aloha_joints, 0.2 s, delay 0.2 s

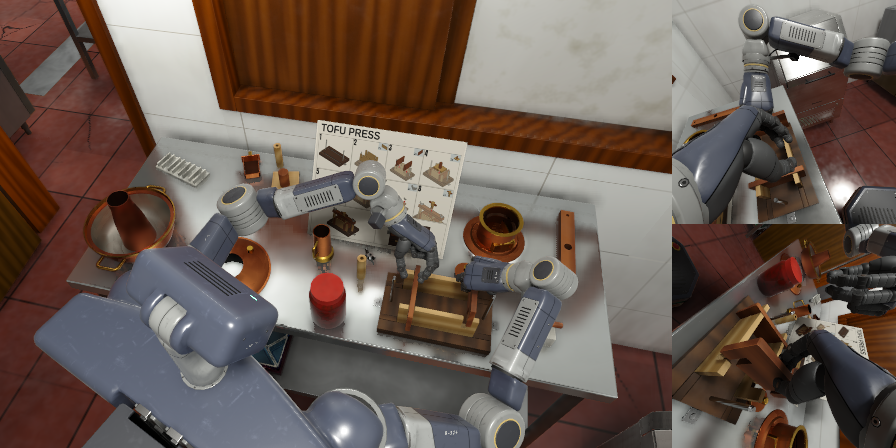R joints 43 70 -45 60 91 -101 -104, 578 -270 177, 40 14 -91, -32 95 0, 8, tips 15 35 124, 24 57 126, 6 58 126, -10 43 56, -22 41 51. L joints 2 90 -66 61 104 -75 -3, 477 -148 266, -36 -16 -92, -37 93 -1, 21, tips 15 -29 125, 23 -65 126, 6 -65 125, -10 -40 66, -22 -39 59. Torso joints 623. Base. Camera -87 -319 1179, 51 34 -79, 53 -85 -2
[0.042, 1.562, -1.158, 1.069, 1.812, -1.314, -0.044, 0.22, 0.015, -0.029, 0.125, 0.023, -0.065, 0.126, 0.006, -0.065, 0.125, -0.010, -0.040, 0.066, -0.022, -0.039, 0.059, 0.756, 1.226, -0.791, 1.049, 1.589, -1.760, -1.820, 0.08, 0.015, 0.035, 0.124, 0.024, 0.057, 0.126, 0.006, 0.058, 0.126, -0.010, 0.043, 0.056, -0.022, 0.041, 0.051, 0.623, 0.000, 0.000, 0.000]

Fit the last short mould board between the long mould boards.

[0.042, 1.562, -1.158, 1.070, 1.812, -1.314, -0.044, 0.22, 0.015, -0.029, 0.125, 0.023, -0.066, 0.126, 0.006, -0.066, 0.125, -0.010, -0.040, 0.066, -0.021, -0.039, 0.059, 0.752, 1.203, -0.785, 1.026, 1.597, -1.759, -1.845, 0.00, 0.016, 0.044, 0.121, 0.022, 0.050, 0.123, 0.006, 0.054, 0.124, -0.010, 0.042, 0.056, -0.021, 0.041, 0.051, 0.623, 0.000, 0.000, 0.000]
